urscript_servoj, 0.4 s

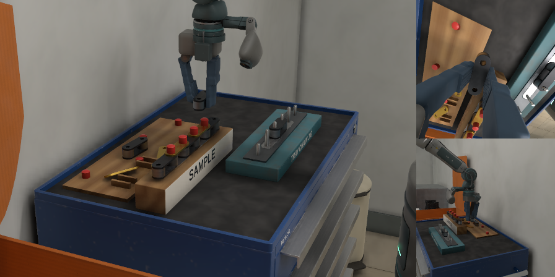R joints 10 32 94 0 53 -102, 602 -104 98, 0 0 -100, -100 -3 0, 21. Torso joints 253. Base. Camera 177 1174 558, 29 -88 -38, -95 -32 1
servoj([0.1810, 0.5670, 1.6428, 0.0036, 0.9235, -1.7813])
rq_move(196)
set_torso([0.253])
set_base([0.000, 0.000, 0.0000])

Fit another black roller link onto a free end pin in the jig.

servoj([0.1057, 0.3198, 1.9940, 0.0020, 0.8284, -1.6320])
rq_move(255)
